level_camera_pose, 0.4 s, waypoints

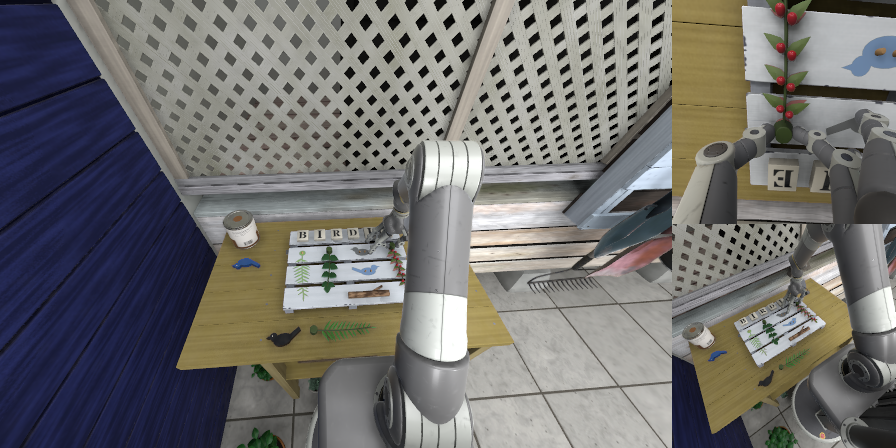R 239 739 608, 0 100 -1, -100 0 -8, 20, tips 0 -23 176, 30 100 174, 0 20 178, -30 101 173. Base. Camera 810, 0 71 70, 100 0 0
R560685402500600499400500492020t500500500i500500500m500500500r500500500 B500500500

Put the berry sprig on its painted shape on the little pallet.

R560686402500600499400500492005t500506498m500493498
